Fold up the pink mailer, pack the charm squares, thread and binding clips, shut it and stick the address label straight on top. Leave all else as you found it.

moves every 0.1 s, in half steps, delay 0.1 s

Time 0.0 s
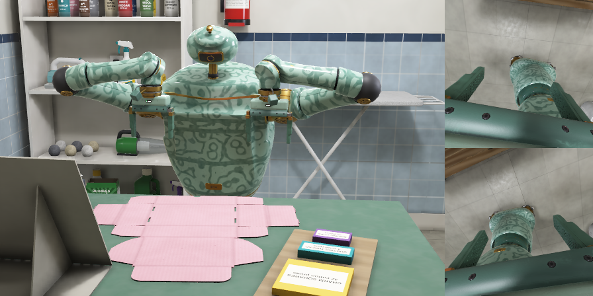C514 R445595674500600500402500520110e376552693 L535595666499600500402499519110e607553664

hold
B501500500
B503500502
R500500500 L500500500 B506500504
B508500506
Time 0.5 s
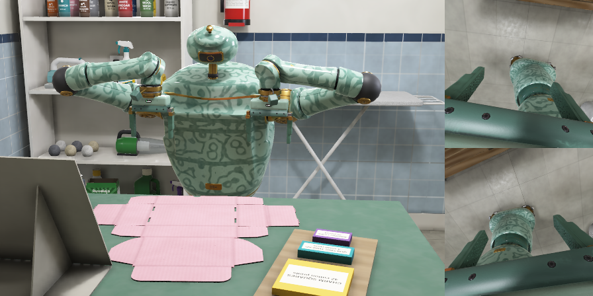C514 R446595673500600500402500519110e376552691 L535595665499600500402499518110e607553664

B511500507
B514499509
B516499510
B518500512
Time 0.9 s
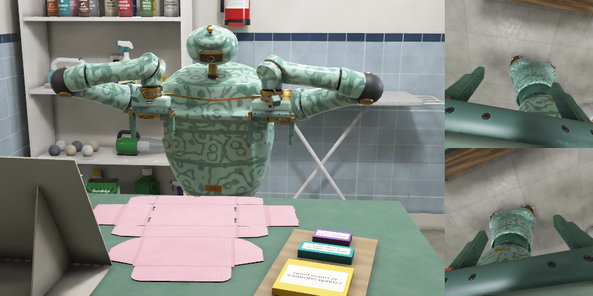C514 R447595666500600500401500517110e377552683 L536595660499600500401499516110e608554661

B520500513
B522499514
B523499514
B524500515
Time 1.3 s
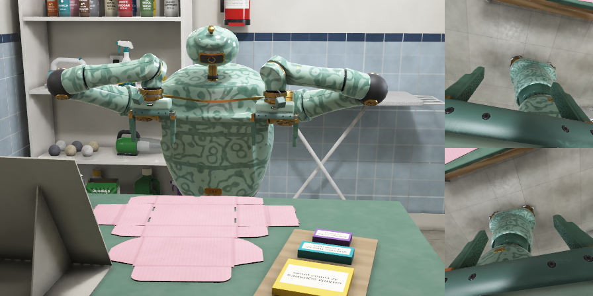C514 R449595655500600500401500513110e378552669 L539595653499600500401499512110e610554657

B524500515
B524499516
L499498502 B524499515
B523500514
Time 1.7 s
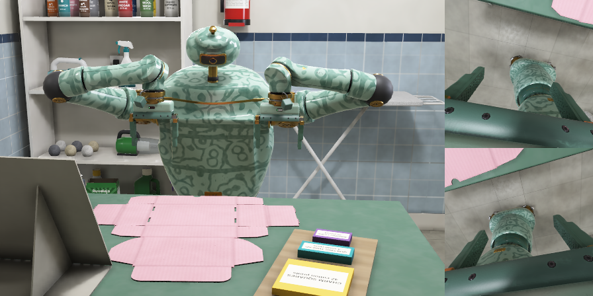C514 R451595643500600500400500509110e380552654 L541595645499600500400499507110e613554652

B522500514
R501498503 B520499514
B518499512
B516500510
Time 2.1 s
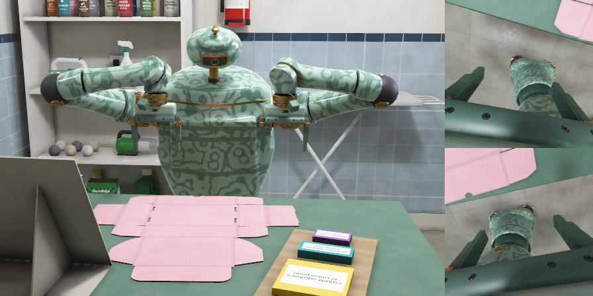C514 R454595633500600500400500505110e383552641 L544595638499600500400499504110e615553648

B515500509
B512500508
B509500506
B506500504
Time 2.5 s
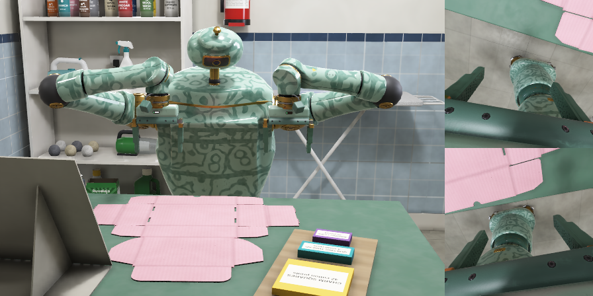C514 R456595627500600500400500502110e385552633 L546595634499600500400499501110e617553645

hold
hold
hold
R499498502 L499498502
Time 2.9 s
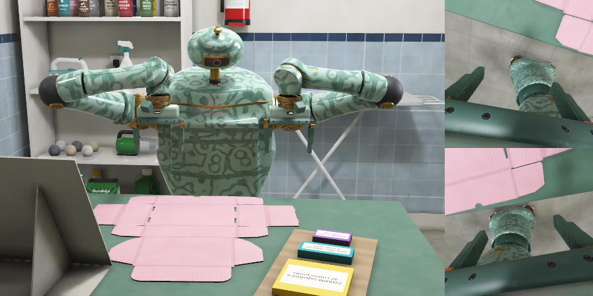C514 R457595626500600500400500502110e385552632 L546595633499600500400499501110e617553645

R501488503e500488506 L501488503e500480511
R500470504e501468513 L500470504e501460520
R500454506498500499500e501456518 L500454506497500501500e499446523
R500444504e502448520 L500446504e496440524
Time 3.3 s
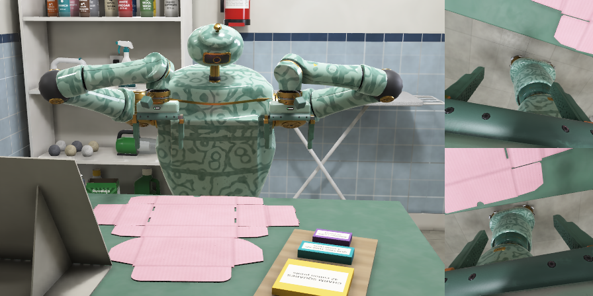C514 R457589627500600499400500502110e385546634 L546589634499600499400499501110e617546648

R502448501e504446521 L500448500e497440523
R500452500e504446521 L500452500e496444520
R500458500e503452519 L500458500e496450516
R500456500e503452519 L500456500e496450516
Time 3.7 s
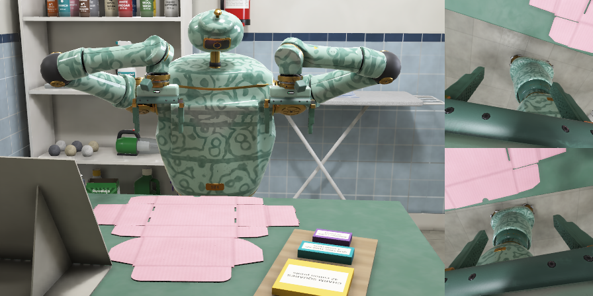C514 R457579627500600499400500502110e386535639 L546579634499600499400499501110e616534653

R500458500e504452517 L500458500e496448516
R500466500500500500500e502456516 L500466500501500498500e497450514
R499482497e502470510 L501480498e496464509
L501494498e502486505
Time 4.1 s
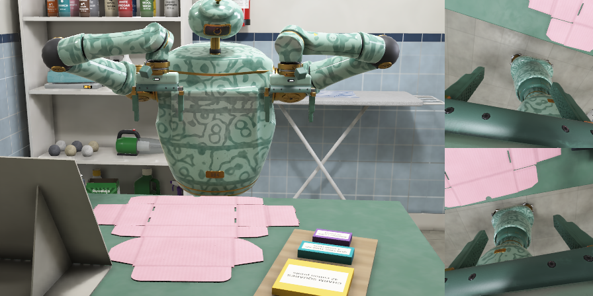C514 R457572626500600499400500502110e386526642 L546572634500600500400500501110e615524655

Le501496503
R500498500500500500500
hold
hold
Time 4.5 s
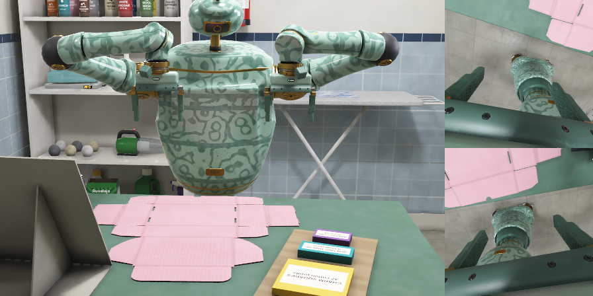C514 R456572626500600500400500502110e386526642 L546572633500600499400500501110e615524656

R501498503
R503498503501502498500
R506500507503506497500
R511502509507510494500e500500500
R516504513508512490500e497502501
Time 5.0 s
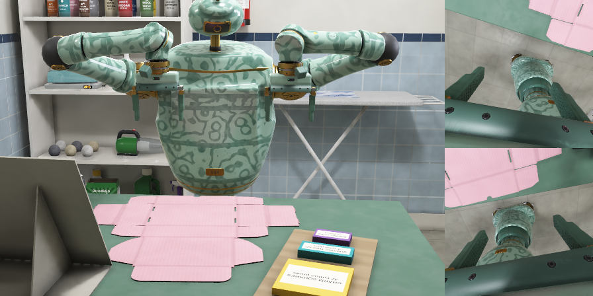C514 R457572627502600501400502505110e386526642 L546572633500600499400500501110e615524656

R520504515511516489500e497502501
R524504521514522486500e497504501
R531504524519526484500e496506500 L500500500502500501500
R537502526523532481500e496508500 L500498500
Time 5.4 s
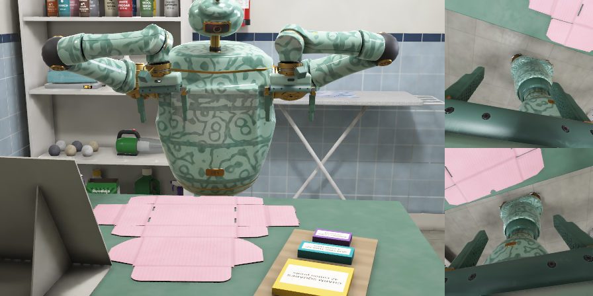C514 R462573630511599510402509519110e386527642 L546572633500600500400500501110e615524656

R542500530527538481500e496508500
R547494532533542479500e493510501
R551488534540548477500e495512502
R556482532546554478500e493512501 Le499498502
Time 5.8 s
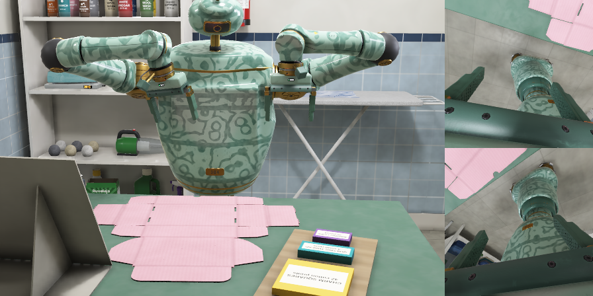C514 R471573637530592525414515548110e385529642 L546572633499600500400499501110e615524656

R559474529551558480500e492512499
R562464523560562481500e494512500
R564454518569566481500e493512501
R564450507578570485500e490512502
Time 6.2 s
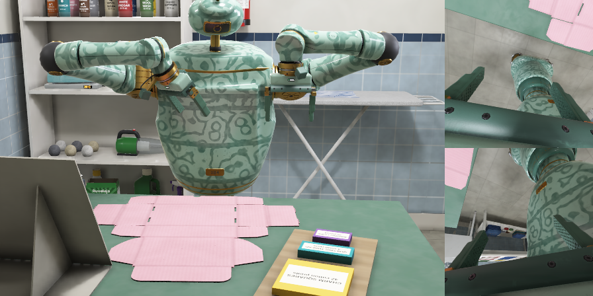C514 R484567642555573540444497583110e384531642 L546572633499600500400499501110e615524656

R562444491586574486500e490516502
R558438474593576489500e488518504
R551436456602576488500e490520502
R544438436609576489500e490514504
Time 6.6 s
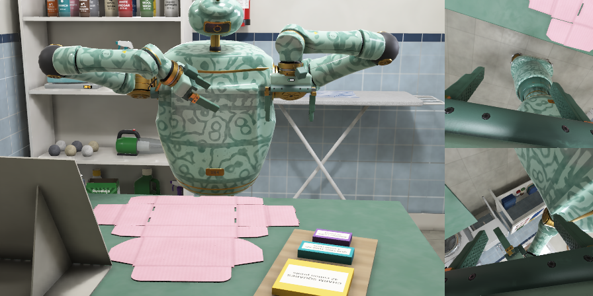C514 R497555639582542539490443582110e383533642 L546572633499600500400499501110e615524656

R533444414616576487500e490516504
R520450394622578483500e486516507
R502464373623580479500
R482482361622582477500
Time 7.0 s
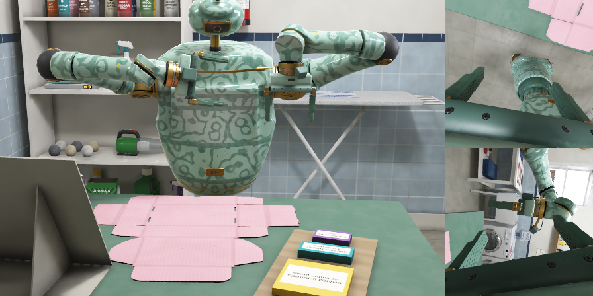C514 R503544620599511508511401508110e381536643 L546572633499600500400499501110e615524656

R460502356614582476500
R440520363605580476500
R425540378598578478500
R414558400592576482500e490514509
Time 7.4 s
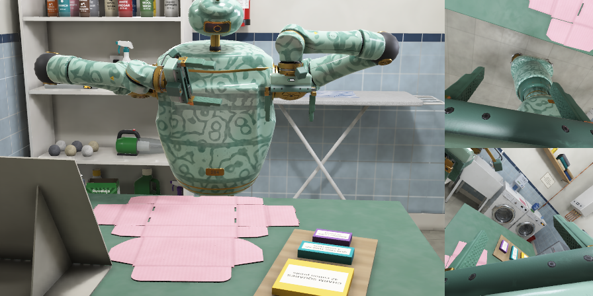C514 R494546591590509457477427435110e378538645 L546572633499600500400499501110e615524656

R405572422586574486500e487516510
R402582449582570490500e489508511
R400586474578566493500e488504513
R404588497572562497500e492506510
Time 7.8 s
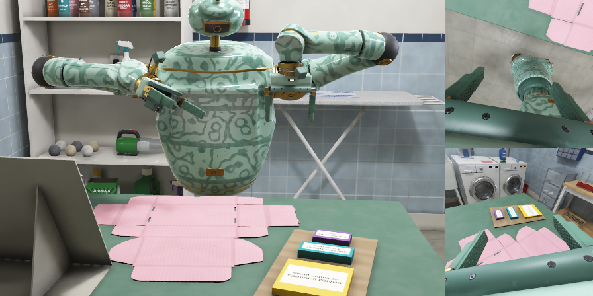C514 R474562576561538431434477428110e375540648 L546572633499600500400499501110e615524656

R411586517569558500500e492506508
R417580533566552503500e492504508
R424570547560546505500e492506508
R430562555556542510500e493506506
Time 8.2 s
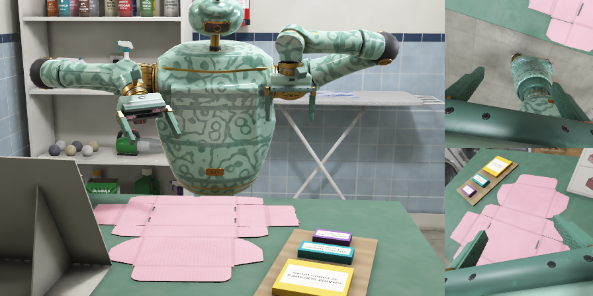C514 R456579580534571438410505457110e373542650 L546572633499600500400499501110e615524656

R436550560552536511500e495500507
R444540561546530510500e495500507
R451530560540526512500e496500505
R457524556536522513500e497502503
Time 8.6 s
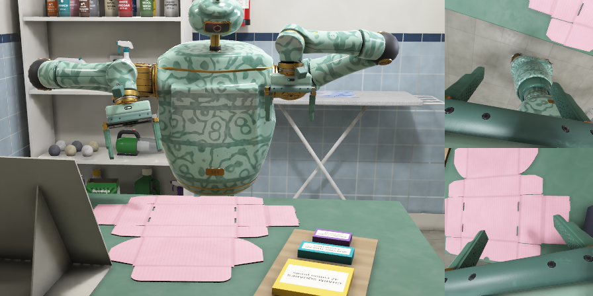C514 R442589592515591460402509483110e372543652 L546572633499600500400499501110e615524656

R464516550530516510500e496502505
R469512543526512511500e497502503
R475508535522510509500e500500500
R480504528517508507500
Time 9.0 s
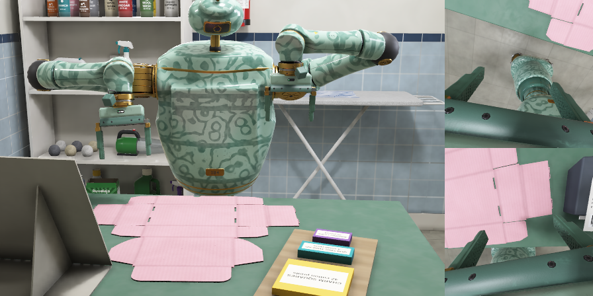C514 R435592602504598478400503497110e371543653 L546572633499600500400499501110e615524656

R485502522511506505500
R491502516507504503500
R495500507e503502497
Re501506498
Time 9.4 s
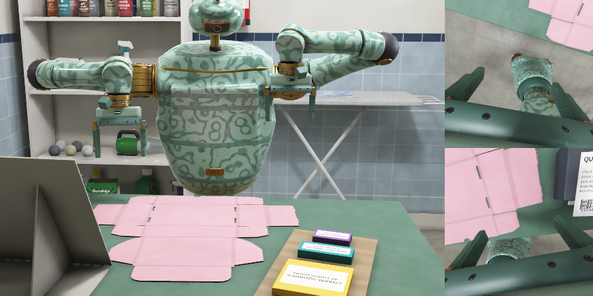C514 R432593606501599486400501501110e371543653 L546572633499600500400499501110e615524656

R499498502502500501500
hold
hold
R502516501499500502478 L489532480496500500478
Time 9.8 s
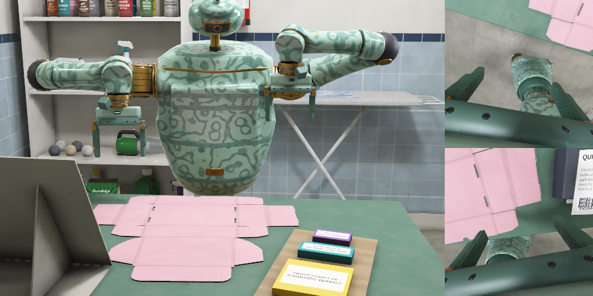C514 R432593606500599487400500501110e371543653 L546572633499600500400499501110e615524656

R500532500499500502460 L476566458494500500460
R500542500500500500460 L471582449492500499460
R500540500498500499467 L471580449491500501464
R501538503 L472578452490500502500
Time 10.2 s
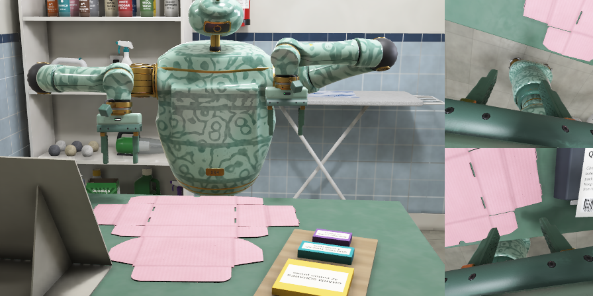C514 R432600606499599486400500501054e371547652 L542585625500600496400500501056e611531646

R502538501500500500478 L473580450491500501478e475556455
R500540500 L472580447491500501500e472556458
R498540499500500500478 L470580447491500501478
R500536500 L471578449488500502500
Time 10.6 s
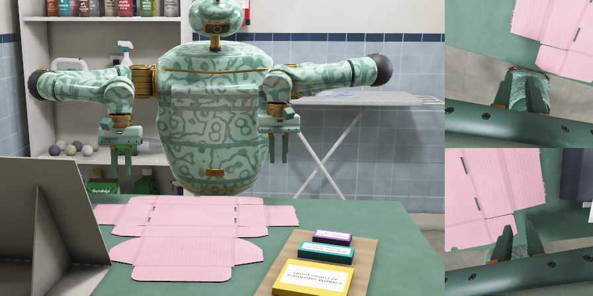C514 R432608606499599486400499501007e371551652 L536602613500600491400500500008e605541637

R501536503 L473576454491500501500
R500522500 L484548470493502501500
L494518489
R501498503 L500500500497500501500
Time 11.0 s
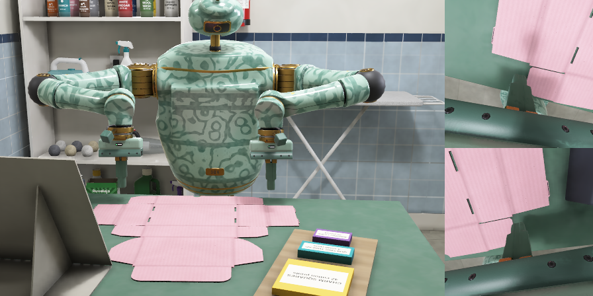C514 R432615606499599486400499501000e371554652 L532615605500599486400500501000e601548633

R501498503
R499504502 L500502500
R497524503 L498518499
R495544507 L499532497500502500500
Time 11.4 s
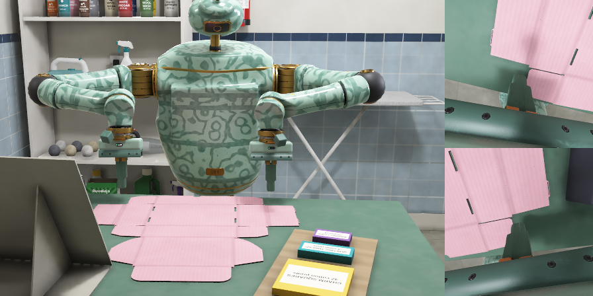C514 R432615606499599486400499501000e371555652 L532615605500599486400500501000e601549633

R496542505 L499532497
R498526504 L498524499
R499514502 L499514502
R499510502 L499510502
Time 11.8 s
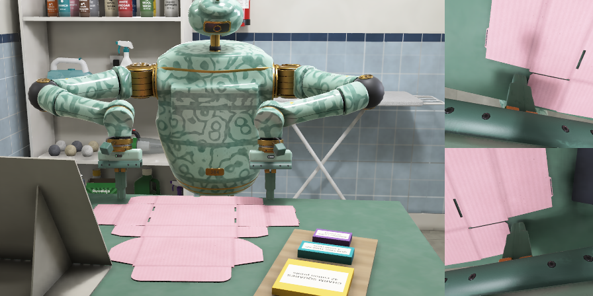C514 R431623607499599486400499501000e370558653 L532621605500599486400500502000e600553633

R500508500 L500508500
R502508501 L500508500
R502508501 L501506503
R500506500 L501506503
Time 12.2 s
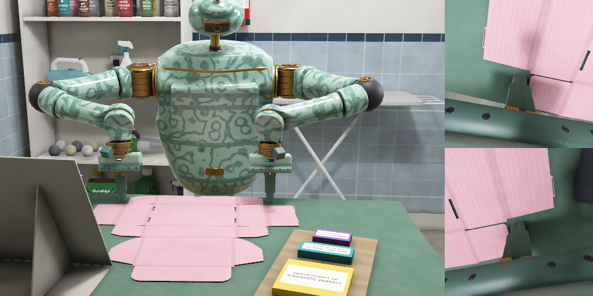C514 R431625607499599486400499501000e371559653 L532623605500599486400500502000e600554633

hold
R499506502500502500500
hold
hold
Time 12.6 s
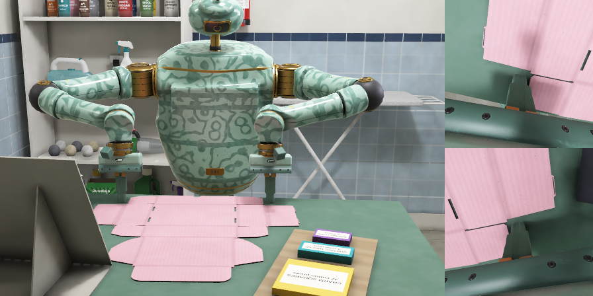C514 R431625607499599486400499501000e371559653 L532623605500599485400500502000e600554633

R506504502 L495504502
R512502503 L489502500
R516502502 L485502500
R514500502 L487500499
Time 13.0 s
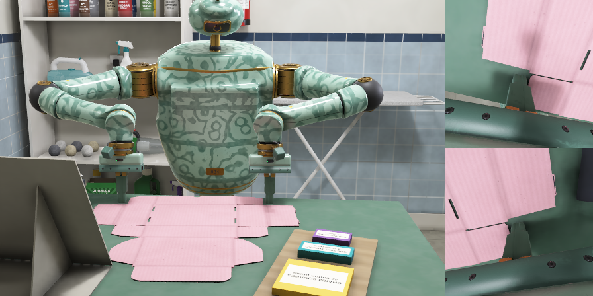C514 R433625607499599486400499502000e372559651 L531623605500599486400500502000e599554632

R511488500 L491488501
R506472500 L494474500
R508460501 L491462501
R513458501 L486456503
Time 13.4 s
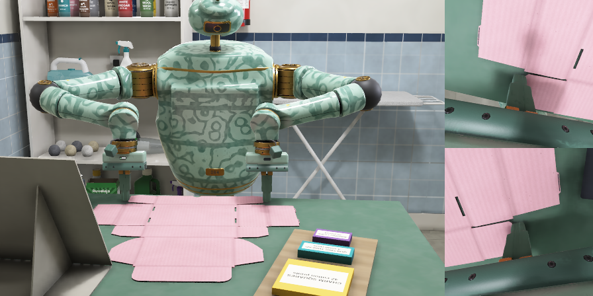C514 R434622607499599486400499502000e372557650 L529620605500599486400500502000e598551631

R522458500 L478456502
R523462501 L478462500499500502500
R506480500499498491500 L496482500501502509500
R483504499498498484500 L517506501500502515500
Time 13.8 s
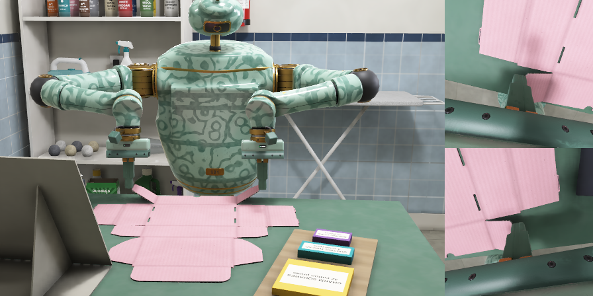C514 R438614607499599486400499501000e373553649 L526612605499599486400500502000e597547631

R472530499499498482500 L526530500499502517500
R476546501500498485500 L523546501500502515500
R485544500499498487500 L514546502501502513500
R494532500498498488500 L506534500502502512500
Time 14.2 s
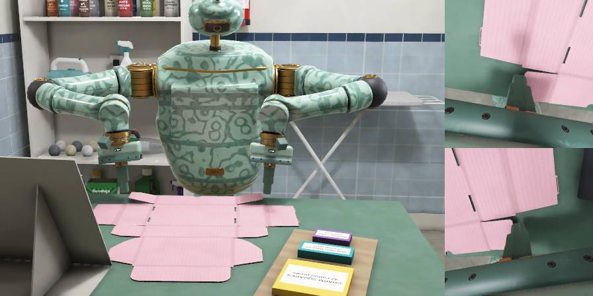C514 R433621607511598486401511500000e367559658 L530619605488598486401488504000e605555637

R504512500498498484500 L497514501499502517500
R513494499499496476500 L488496502499502523500
R520478499498496473500 L480478502500502526500
R526466500498498478500 L473468502501504524500
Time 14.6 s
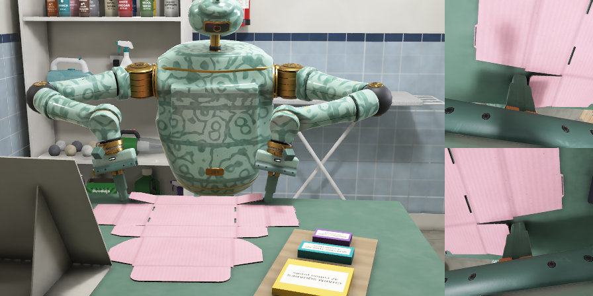C514 R434623607525596486403525497000e365560662 L529621605474596486403475505000e610559641

R539458501500498485500 L461460501
R554458501 L446458504
R563468500 L435466501501500503500
R561472499 L439472501
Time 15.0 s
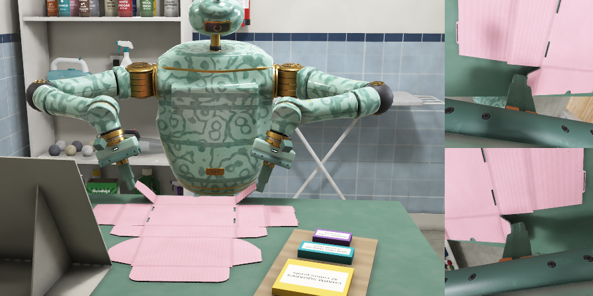C514 R442615607534593486406533497000e367559658 L521613605466593487406467507000e606556637

R540482502 L462482504
L486492503
R502498501
hold
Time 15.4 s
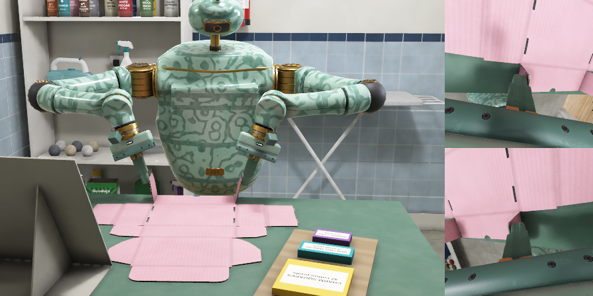C514 R449612607533593486406533497000e370558654 L514610605466593487406466506000e602555634

R504500500 L496500500
R527502498 L469502502
R549506496 L441506502
R558516496500500496500 L432518502500500504500
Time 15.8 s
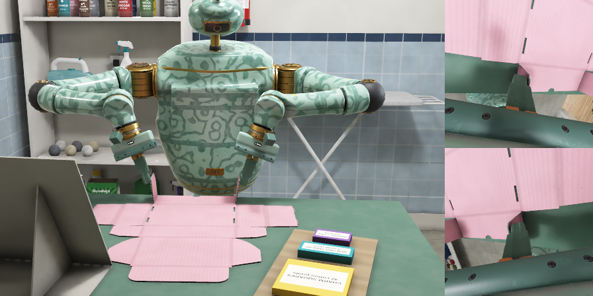C514 R453612607534593486406533496000e373559650 L510610605465593487406466506000e597555630

R557526498501500492500 L438528503499500508500
R549532501499498491500 L451532504501502509500
R540534502499498491500 L460534503501502509500
R528530501499500491500 L471530503499500508500
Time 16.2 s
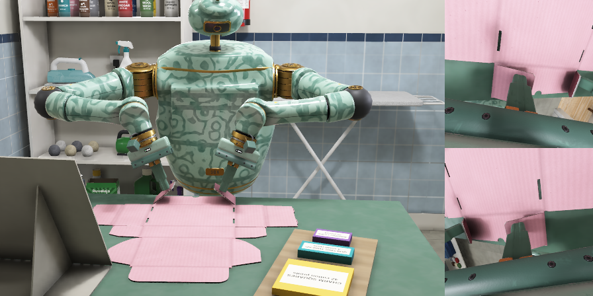C514 R464618606538591487408538496000e378564645 L498616605461591488408462507000e589561627

R519522501499500493500 L481522503500500506500
R508510501 L493512501
L497504501499500502500
R500500500
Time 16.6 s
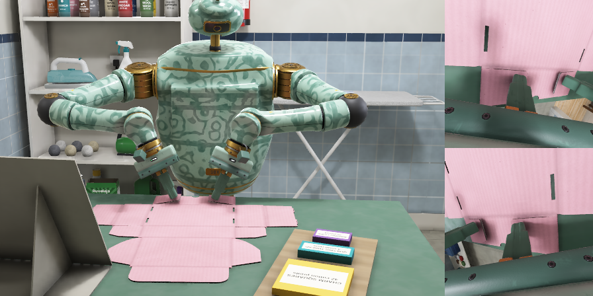C514 R468622606542590486409541495000e379567645 L494620605458590488409459507000e588564627

hold
hold
R490480502500500504500 L511482500500500496500
R480460502501502513500 L522460500501498487500
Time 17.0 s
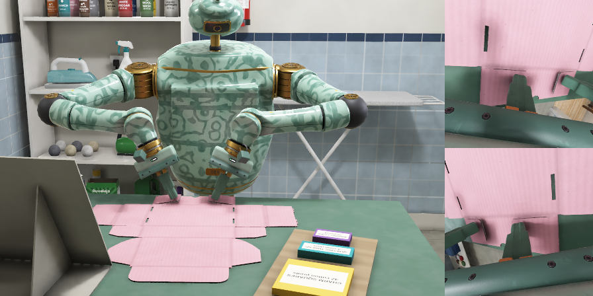C514 R467622606541590486409541495000e379566645 L494620605458590488409459507000e588563627

R464442503501504524500 L538440498499496476500
R450434501502504531500 L550434495499496467500
R443440481502504531500 L556440475499496467500
R442458457501504529500 L554456453500496474500
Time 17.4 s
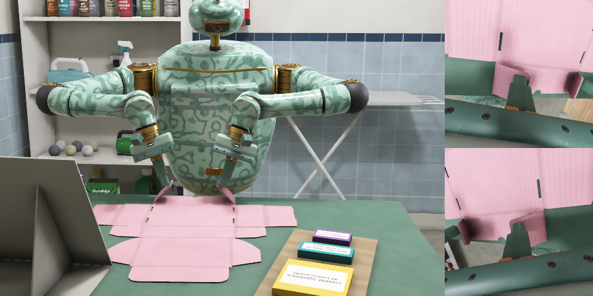C514 R459609606525596486403525498000e379554643 L503608604475596486403475505000e587548625

R448482433500502522500 L551482430499498480500
R450500421500502515500 L547502418500498485500
R453514416500502511500 L543514416501498487500
R455518414499502508500 L540518415500500489500
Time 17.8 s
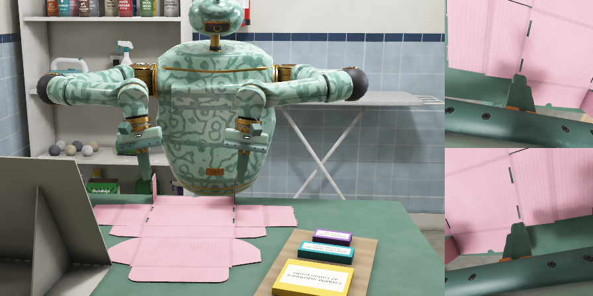C514 R448607591511598486401511500000e382552639 L513605589488598486401488503000e586546625

R455520414499502508500 L540520413499500491500
R456520413499500508500 L540520413499498493500
R456520413499500508500 L540522413499498493500
R456520413499502508500 L538522412497498492500
